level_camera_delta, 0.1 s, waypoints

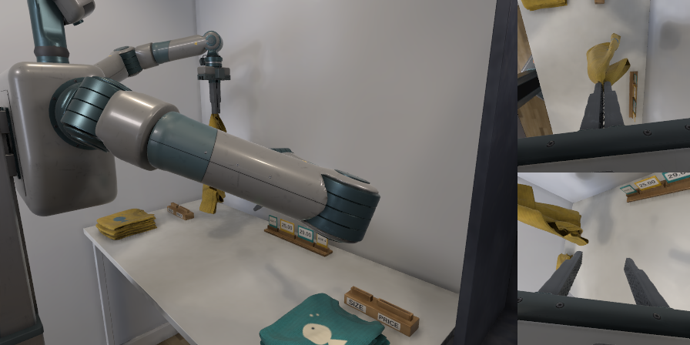R -30 312 1030, -29 57 76, 47 78 -41, 76. L -172 50 1349, 0 100 0, 69 0 72, 3. Base. Camera 582, 0 22 98, 100 2 0

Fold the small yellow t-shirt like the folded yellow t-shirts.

R504495503511505518500 L506474492500499500502 B500500500
